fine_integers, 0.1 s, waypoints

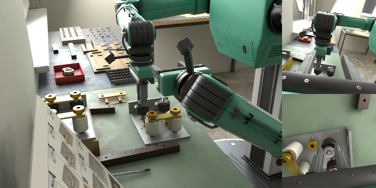R 565 138 74, 0 1 -100, -10 -100 -1, 25. L 554 299 232, -10 -99 -5, -100 10 1, 58. Base. Camera 879 964 504, -32 -85 -42, -93 37 -3
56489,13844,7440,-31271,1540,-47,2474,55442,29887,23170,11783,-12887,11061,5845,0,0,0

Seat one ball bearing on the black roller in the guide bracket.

56493,13967,7624,-32511,1603,60,0,55395,29823,23201,11770,-12879,11084,5845,0,-5,-4
